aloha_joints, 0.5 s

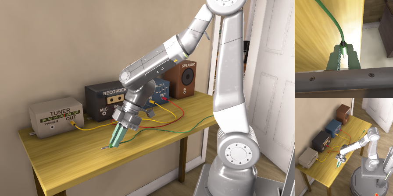R joints -7 17 107 38 41 -77, 453 89 46, 27 44 -85, -85 52 0, 13. Torso joints 290. Camera 75 656 446, 38 -86 -33, -91 -41 1
[-0.127, 0.304, 1.868, 0.661, 0.719, -1.344, 0.11, 0.290]

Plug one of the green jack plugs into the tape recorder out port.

[0.004, 0.211, 1.859, 0.535, 0.701, -1.023, 0.00, 0.290]
